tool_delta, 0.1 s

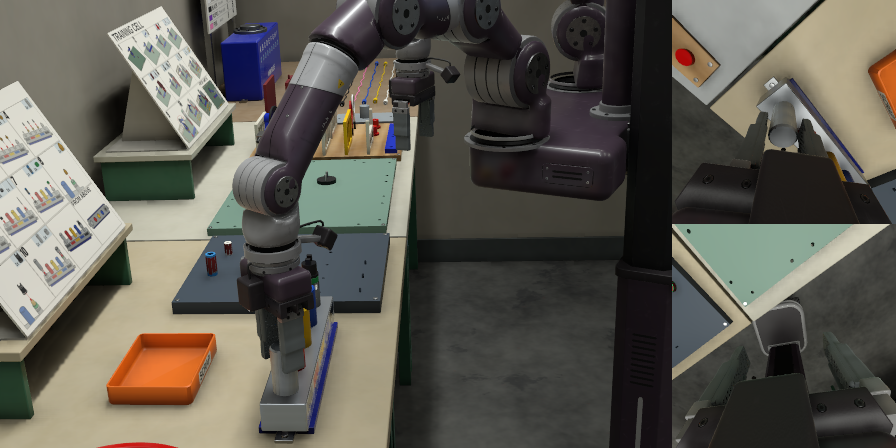R 127 493 1787, 0 100 0, 51 0 86, 94. L -101 566 1059, 0 100 0, -57 0 82, 40. Base. Camera 648, -2 35 94, 100 6 0

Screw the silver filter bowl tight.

R500500500500500500500 L500500500500500448500 B500500500
